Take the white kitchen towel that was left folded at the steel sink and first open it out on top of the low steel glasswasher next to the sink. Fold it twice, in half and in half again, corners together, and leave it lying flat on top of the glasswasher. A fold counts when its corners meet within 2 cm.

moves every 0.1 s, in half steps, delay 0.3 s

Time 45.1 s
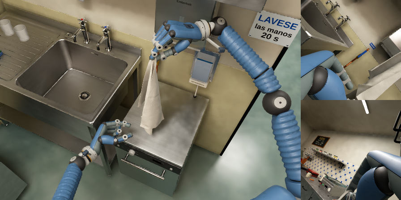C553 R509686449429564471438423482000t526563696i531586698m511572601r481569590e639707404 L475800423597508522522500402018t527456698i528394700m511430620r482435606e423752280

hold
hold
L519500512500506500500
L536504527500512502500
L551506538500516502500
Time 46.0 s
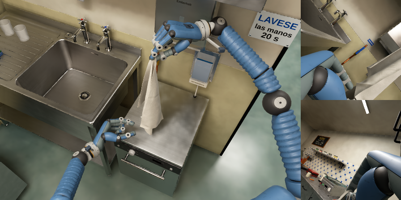C553 R509686449429564471438424483000t526563696i531586698m511572601r481569590e639707404 L481802427599509515515500401018t526456698i528394700m511430620r482435606e425752288

L519498512
hold
hold
hold
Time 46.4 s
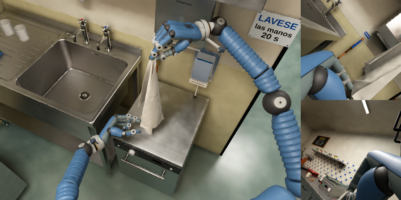C553 R509686449429564471438424482000t526563696i531586698m511572601r481569590e639707404 L488803433599509505505500400018t526456698i528394700m511430620r482435606e429752301

R506500495
hold
hold
R506498495
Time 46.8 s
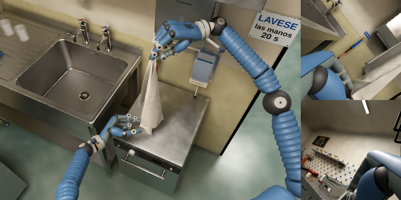C553 R509686449429564471438423482000t526563696i531586698m511572601r481569590e639707404 L488803433599509506506500400018t526456698i528394700m511430620r482435606e429752301

L502496498
hold
L504496500t500499500
L512494501500508500500i500501500
L522492500498514500500t500498500i500502500
L532492499498516500500t500496499m500500499
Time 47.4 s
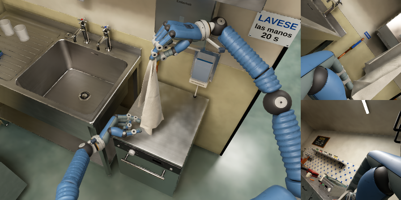C553 R509686449429564471438423482000t526563696i531586698m511572601r481569590e640707404 L488803433599509506506500400018t526456698i528394700m511430620r482435606e429752301

L535492495500512502500t500497500m499500500
L533492491t500497499i500503499m500500499
L531492489t500492498i501508498m500500496r500500496
L521492492500500500500t500498500i500503500m500500501r500500501
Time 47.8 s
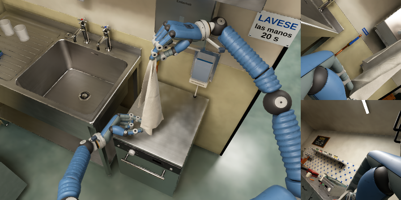C553 R509686449429564471438423483000t526563696i531586698m511572601r481569590e640707404 L492803432600509498498499400014t527452698i528396700m511430619r482435606e431751306

Lt500500501i500500501m500500502r500500501
L502496500t500501501i500500501
Lt500498501i500503501
L500498502t500496500i500504500
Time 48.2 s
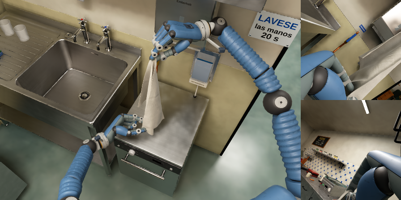C553 R509686449429564471438423482000t526563696i531586698m511572601r481569590e640707404 L496802431600509497497500400007t527449697i529400699m511430619r482435606e431750305

Lt499496500i500505500
L502496502t500499500i500502500
Lt500492498i501509498m500500497r500500498
L500496500t502484495i503516495m500501495r500500495
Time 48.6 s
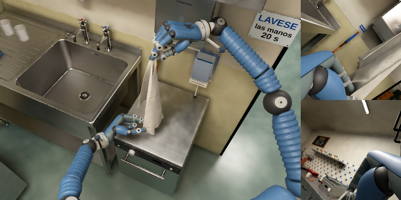C553 R509686449429564471438423483000t526563696i531586698m511572601r481569590e640707404 L496802431600509497497500400004t527447698i529403700m511430620r482435606e431751305

L500496500t502480494i503519493m500501495
Lm500500495r500500495
L500496502m500500495r500500495
Lt501486495i502514495m500500495r500499495
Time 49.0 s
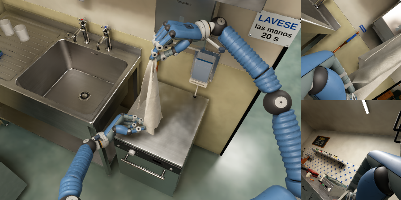C553 R509686449429564471438423483000t526563696i531586698m511572601r481569590e640707404 L495802432600509497497500400000t527438696i531413698m511431616r482435603e431751306

Lm500500495r500499496
Lm500500495r500499496
Lm500500495r500499496
Lm500499496r500499496
